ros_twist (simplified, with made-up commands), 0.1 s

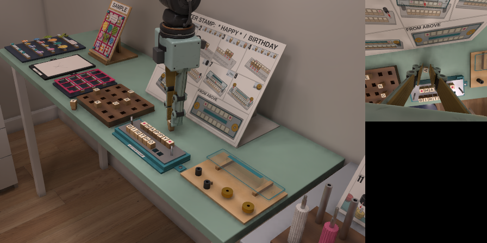R 902 -204 49, -1 0 -100, -29 -96 0, 24. Camera 269 -940 615, 57 64 -52, 76 -65 4

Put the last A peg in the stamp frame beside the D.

twist: {linear: {x: 0.000, y: 0.000, z: 0.000}, angular: {x: 0.00, y: 0.00, z: 0.00}}
gripper: {position: 0.024}
